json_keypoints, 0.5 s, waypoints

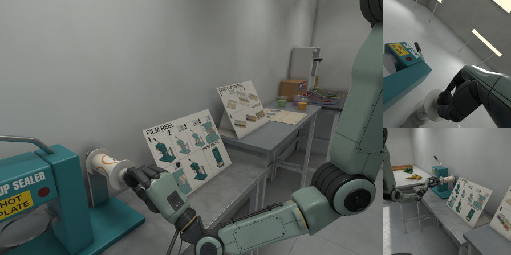R 545 311 959, 100 5 -1, 0 19 98, 22, tips 20 28 149, 20 86 150, 8 53 90, -14 49 80. Base. Camera 49 597 1297, 66 -69 -32, -73 -69 -1
{"arm": {"points": [425.3, 305.6, 960.1, 545.2, 307.3, 938.7, 545.1, 315.5, 980.1], "thumb": [19.8, 28.0, 148.9], "index": [19.7, 85.8, 149.9], "middle": [8.2, 52.7, 89.5], "ring": [-13.6, 48.6, 79.8]}, "base": [0.0, 0.0, 0.000]}

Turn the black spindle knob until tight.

{"arm": {"points": [423.7, 302.8, 958.3, 543.7, 305.8, 947.6, 543.1, 314.6, 969.9], "thumb": [20.7, 43.8, 144.9], "index": [21.5, 70.5, 146.5], "middle": [8.3, 52.3, 83.2], "ring": [-13.6, 48.7, 73.9]}}
